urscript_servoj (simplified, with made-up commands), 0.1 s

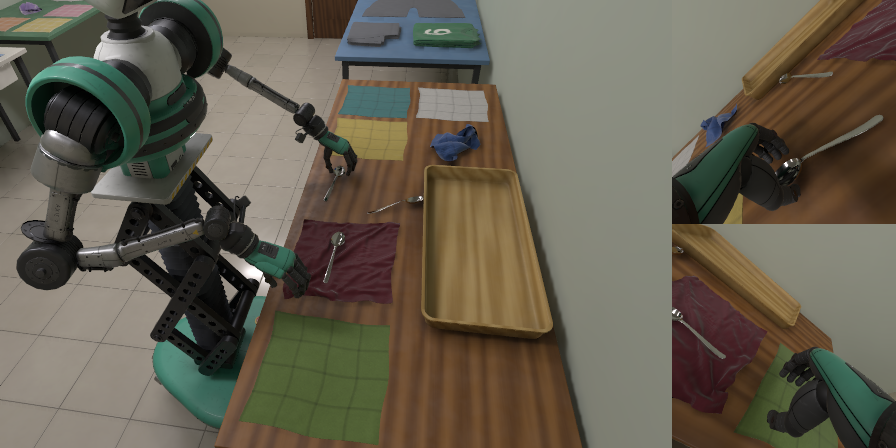R joints -29 23 -7 135 0 -61 24, 334 -203 901, 9 1 -100, 100 0 9, 50, tips 15 14 124, 21 79 125, 4 79 125, -13 80 122, -28 81 110. L joints -28 56 -3 100 44 -24 9, 362 398 800, 7 0 -100, -99 13 -7, 45, tips 15 -17 125, 21 -77 126, 4 -77 126, -13 -78 122, -28 -79 110. Torso joints 380. Base. Camera 575 -858 1680, -14 74 -66, 99 15 -3
right: servoj([-0.5090, 0.3967, -0.1266, 2.3541, 0.0040, -1.0640, 0.4151])
right: rq_move(122)
right: set_thumb([0.015, 0.014, 0.124])
right: set_index([0.021, 0.079, 0.125])
right: set_middle([0.004, 0.079, 0.125])
right: set_ring([-0.013, 0.080, 0.122])
right: set_little([-0.028, 0.081, 0.110])
left: servoj([-0.4872, 0.9749, -0.0560, 1.7502, 0.7643, -0.4208, 0.1509])
left: rq_move(135)
left: set_thumb([0.015, -0.017, 0.125])
left: set_index([0.021, -0.077, 0.126])
left: set_middle([0.004, -0.077, 0.126])
left: set_ring([-0.013, -0.078, 0.122])
left: set_little([-0.028, -0.079, 0.110])
set_torso([0.380])
set_base([0.000, 0.000, 0.0000])

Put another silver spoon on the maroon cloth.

right: rq_move(123)
right: set_index([0.021, 0.078, 0.125])
right: set_middle([0.004, 0.078, 0.125])
left: servoj([-0.4845, 0.9716, -0.0609, 1.7430, 0.7643, -0.4152, 0.1478])
left: set_index([0.021, -0.076, 0.126])
left: set_ring([-0.013, -0.077, 0.122])
set_base([0.000, 0.000, 0.0001])
